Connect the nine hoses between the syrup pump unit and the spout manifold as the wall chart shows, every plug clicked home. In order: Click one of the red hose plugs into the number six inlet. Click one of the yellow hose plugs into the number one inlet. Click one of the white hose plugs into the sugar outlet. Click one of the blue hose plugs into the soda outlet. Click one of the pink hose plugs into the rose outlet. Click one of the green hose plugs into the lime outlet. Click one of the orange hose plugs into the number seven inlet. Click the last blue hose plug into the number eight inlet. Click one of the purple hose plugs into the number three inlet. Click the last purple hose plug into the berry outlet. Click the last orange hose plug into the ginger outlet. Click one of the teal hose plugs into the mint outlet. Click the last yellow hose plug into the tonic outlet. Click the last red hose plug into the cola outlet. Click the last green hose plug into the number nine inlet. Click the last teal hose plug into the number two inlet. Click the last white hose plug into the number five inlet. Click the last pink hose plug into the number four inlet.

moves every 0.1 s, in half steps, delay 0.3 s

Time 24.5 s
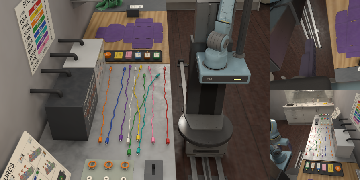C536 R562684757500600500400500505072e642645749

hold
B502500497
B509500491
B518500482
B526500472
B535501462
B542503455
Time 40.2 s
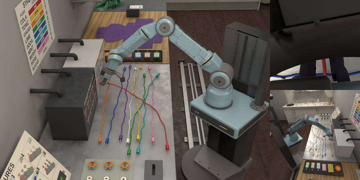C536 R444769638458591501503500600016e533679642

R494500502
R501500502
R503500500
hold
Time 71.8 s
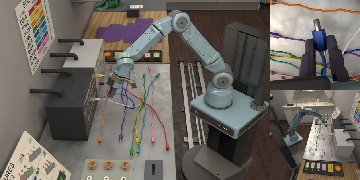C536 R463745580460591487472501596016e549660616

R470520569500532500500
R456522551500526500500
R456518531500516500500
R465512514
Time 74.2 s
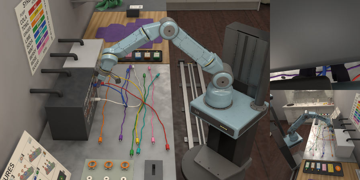C536 R441750607459591502506500600016e535672620

R502500499
hold
hold
hold
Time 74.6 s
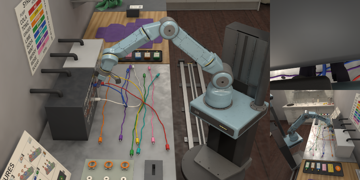C536 R441750607458591502505500600016e536671620

R503500500500500500514
hold
hold
hold
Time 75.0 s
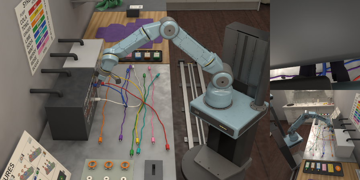C536 R441750607458591502505500600016e536671620

hold
hold
R504490499
R512476496
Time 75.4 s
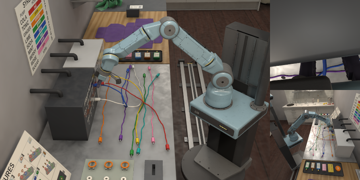C536 R441750607458591502505500600030e536671620

R532466493500494500500
R555466493500486500500
R570472489500478500500
R573486474500470500500
R569502459500464500500
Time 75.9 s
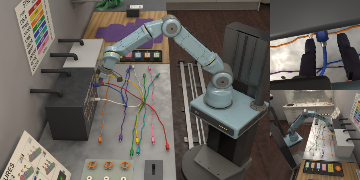C536 R446745606458591501502500600030e543665621

R565512453499462498500
R561516448499462498500e520488523
R557518446500462500500
R557520446500462500500
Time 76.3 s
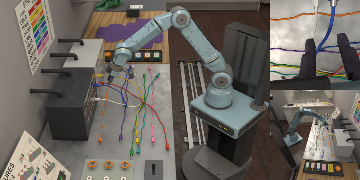C536 R463744598459591489475500597030e552658625

R557522446500462500500
R555522447500462500500
R557522446500462500500
R555522447500462500500
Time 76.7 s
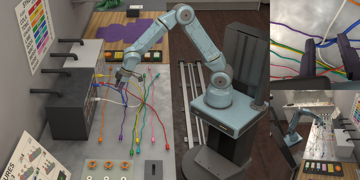C536 R474747587463591480452500588030e555656628

R555522447499462498500
R555520447499464498500
R557520446500462500500
R557522446500462500500
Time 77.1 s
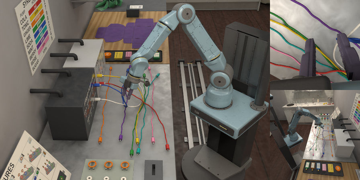C536 R486752576470591470429500571030e555657629

R555522447500462500500
R554522448500464500500
R555522447500462500500
R555524447500462500500
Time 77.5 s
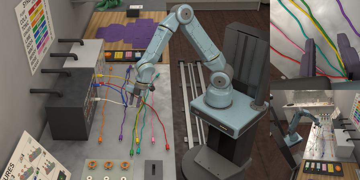C536 R500757563481591462411500545030e552659629

R554526448500462500500e468524492
R551528451500464500500
R547532456499468498500
R541534461500474500500
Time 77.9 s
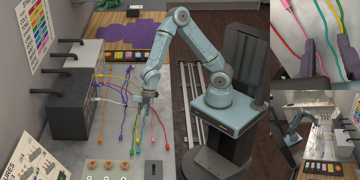C536 R510761553490591459402499522030e546662627

R528538474500486500500
R515530486
hold
R500502500500500500500
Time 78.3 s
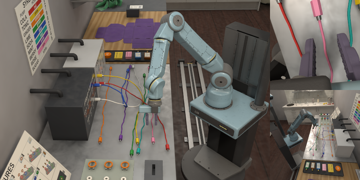C536 R519769544500591458400500500030e540667621

hold
hold
R497510487500500500492
R492520473
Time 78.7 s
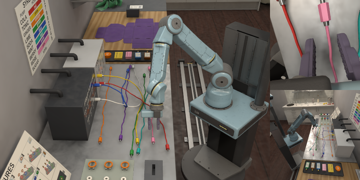C536 R521771543500591458400500499030e539668620

R490528467502498499500
R492528473
R496526478
R498524484
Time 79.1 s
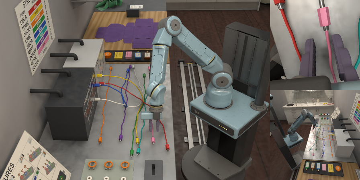C536 R520774539501591458400500499022e536671615

R499522488
R499518493
R500510497
R500504500501500502500
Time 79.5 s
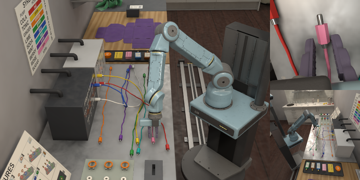C536 R519781535501591458400501498022e533674609

hold
R500500500500500500478
hold
hold
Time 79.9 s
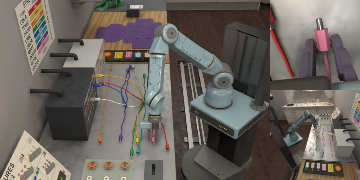C536 R519782534501591459400500498022e533674608

hold
hold
hold
hold
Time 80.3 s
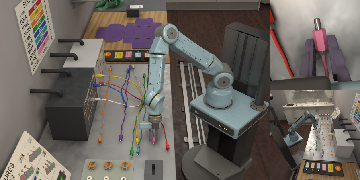C536 R519782534501591458400500498016e533674608

hold
R500478500500502500500
R500454500500506500500
R495438504500518500500
R489440506500528500500
